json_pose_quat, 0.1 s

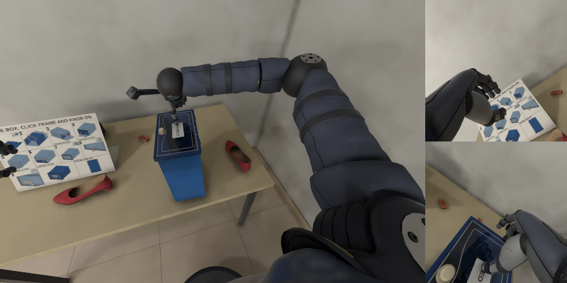R 640 -140 343, 15 -5 -99, 96 -23 16, 52, tips 14 1 124, 15 92 125, 6 43 74, -10 40 66, -21 39 59. L 570 300 385, 62 -17 -76, -74 20 -65, 30, tips 15 -25 125, 21 -70 125, 4 -69 125, -12 -70 121, -28 -72 109. Base. Head -27 45. Camera 124 -38 695, 63 -32 -71, -46 -89 0
{"right": {"position": [0.640, -0.140, 0.343], "rotation": [0.069, 0.782, 0.618, 0.044], "gripper": 0.052, "thumb": [0.014, 0.001, 0.124], "index": [0.015, 0.092, 0.125], "middle": [0.006, 0.043, 0.074], "ring": [-0.010, 0.040, 0.066], "little": [-0.021, 0.039, 0.059]}, "left": {"position": [0.570, 0.300, 0.385], "rotation": [0.210, -0.573, 0.744, -0.272], "gripper": 0.030, "thumb": [0.015, -0.025, 0.125], "index": [0.021, -0.070, 0.125], "middle": [0.004, -0.069, 0.125], "ring": [-0.012, -0.070, 0.121], "little": [-0.028, -0.072, 0.109]}, "base": [0.000, 0.000, 0.000], "head": [-0.475, 0.786]}

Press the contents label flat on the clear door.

{"right": {"position": [0.638, -0.140, 0.340], "rotation": [0.069, 0.782, 0.617, 0.044], "gripper": 0.051, "thumb": [0.016, 0.001, 0.125], "little": [-0.021, 0.040, 0.059]}, "left": {"position": [0.568, 0.301, 0.386], "rotation": [0.210, -0.573, 0.744, -0.273], "index": [0.021, -0.070, 0.126], "little": [-0.028, -0.071, 0.109]}, "head": [-0.473, 0.786]}
